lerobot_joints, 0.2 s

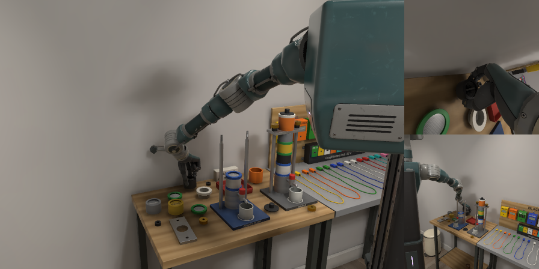R joints 59 44 -104 37 -115 65 -75, 495 -555 43, -19 2 -98, -8 -100 -1, 48, tips 15 13 124, 24 77 126, 6 76 125, -10 40 61, -21 39 55. Torso joints 857. Base. Camera 169 578 595, 22 -93 -29, -97 -23 -1
{"j1.pos": 58.9, "j2.pos": 44.0, "j3.pos": -104.4, "j4.pos": 36.8, "j5.pos": -115.4, "j6.pos": 64.5, "j7.pos": -75.4, "grip.pos": 50, "thumb_x.pos": 14.9, "thumb_y.pos": 13.5, "thumb_z.pos": 124.4, "index_x.pos": 23.9, "index_y.pos": 76.9, "index_z.pos": 125.5, "middle_x.pos": 6.2, "middle_y.pos": 76.3, "middle_z.pos": 125.1, "ring_x.pos": -9.6, "ring_y.pos": 39.8, "ring_z.pos": 61.1, "little_x.pos": -20.6, "little_y.pos": 39.3, "little_z.pos": 55.0, "t1.pos": 857.0, "forward.pos": 0.0, "left.pos": 0.0, "turn_left.pos": 0.0}

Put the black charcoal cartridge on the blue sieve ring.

{"j1.pos": 63.0, "j2.pos": 48.7, "j3.pos": -105.3, "j4.pos": 47.5, "j5.pos": -117.5, "j6.pos": 69.2, "j7.pos": -71.4, "grip.pos": 35, "thumb_x.pos": 17.2, "thumb_y.pos": 43.8, "thumb_z.pos": 118.2, "index_x.pos": 22.2, "index_y.pos": 60.6, "index_z.pos": 122.4, "middle_x.pos": 6.0, "middle_y.pos": 62.0, "middle_z.pos": 121.1, "ring_x.pos": -9.7, "ring_y.pos": 39.9, "ring_z.pos": 58.8, "little_x.pos": -20.7, "little_y.pos": 39.3, "little_z.pos": 53.7, "t1.pos": 857.0, "forward.pos": -0.1, "left.pos": 0.0, "turn_left.pos": 0.0}
